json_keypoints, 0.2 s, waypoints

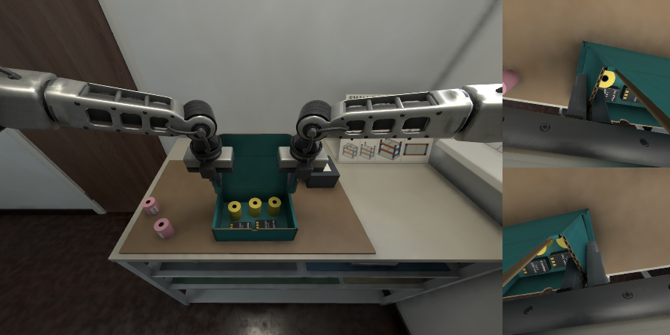R 450 -121 164, 12 1 -99, 2 -100 -1, 5. L 449 99 165, 12 -1 -99, -3 -100 1, 3. Base. Head 0 43. Camera 123 -1 528, 73 0 -68, 0 -100 0
{"right": {"points": [434.9, -122.1, 283.5, 449.6, -108.2, 164.6, 450.2, -132.9, 164.4]}, "left": {"points": [434.1, 100.5, 284.2, 448.6, 87.9, 165.2, 449.2, 110.7, 165.1]}, "base": [0.0, 0.0, 0.000], "head": [0.001, 0.752]}

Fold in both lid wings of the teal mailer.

{"right": {"points": [433.7, -116.9, 282.8, 447.6, -104.0, 163.6, 447.7, -130.6, 163.7]}, "left": {"points": [433.1, 97.8, 283.3, 447.5, 85.2, 164.2, 447.4, 109.7, 164.1]}, "base": [0.0, 0.1, 0.000]}
